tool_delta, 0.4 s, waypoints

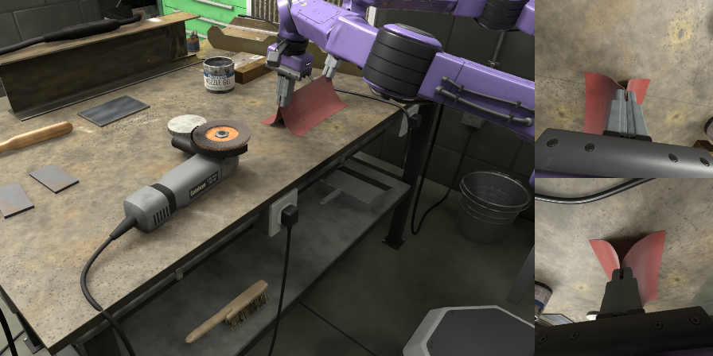R 171 408 1074, -33 92 -22, 78 13 -61, 3. L 43 413 908, -10 99 8, -79 -13 60, 3. Camera 1350, 1 58 82, 100 -1 0

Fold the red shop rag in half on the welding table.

R486502466503500499501 L503507465492499506501
